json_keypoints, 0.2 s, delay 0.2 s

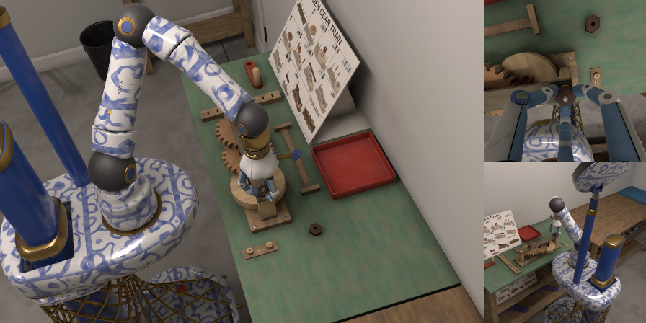R 397 -81 968, 0 1 -100, -64 -77 -1, 25, tips 0 -20 146, 18 11 146, -18 11 146. Base. Camera 268 -951 2092, 7 66 -75, 96 -25 -13
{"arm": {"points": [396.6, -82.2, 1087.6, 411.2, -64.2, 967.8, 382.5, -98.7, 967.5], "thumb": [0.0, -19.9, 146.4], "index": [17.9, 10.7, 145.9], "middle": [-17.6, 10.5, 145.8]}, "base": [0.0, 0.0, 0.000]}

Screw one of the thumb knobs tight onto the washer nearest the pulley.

{"arm": {"points": [396.3, -82.2, 1087.3, 418.0, -77.3, 967.4, 375.0, -86.5, 967.3], "thumb": [0.0, -21.0, 146.4], "index": [18.5, 10.4, 146.0], "middle": [-18.2, 10.2, 145.9]}}
